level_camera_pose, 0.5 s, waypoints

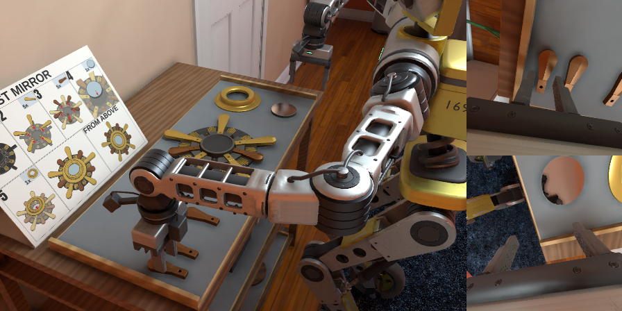R 233 582 1146, 0 100 0, -91 0 42, 90. L -124 627 508, 0 100 0, 38 0 93, 31. Base. Camera 1457, 0 60 80, 100 -1 0
R558645537500600500409500542090 L469657377500600500538500593031 B500500500

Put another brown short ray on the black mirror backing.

L469662377500600500537500593000
